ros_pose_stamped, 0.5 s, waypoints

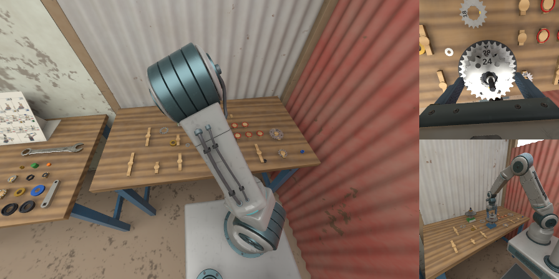R 487 96 146, 0 -10 -100, 2 -99 10, 100. Base. Head -7 52. Camera -2 142 730, 61 -7 -79, -12 -99 0
pose: {position: {x: 0.4873, y: 0.0959, z: 0.1461}, orientation: {x: 0.999, y: 0.008, z: 0.001, w: 0.050}}
gripper: {position: 0.0997}
base: {forward: 0.0000, left: 0.0000, turn_left: 0.000}
head: {pan: -0.119, tilt: 0.914}

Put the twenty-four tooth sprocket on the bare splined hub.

pose: {position: {x: 0.4883, y: 0.0915, z: 0.1442}, orientation: {x: 0.999, y: 0.008, z: 0.001, w: 0.052}}
gripper: {position: 0.0869}
base: {forward: 0.0000, left: 0.0000, turn_left: 0.001}
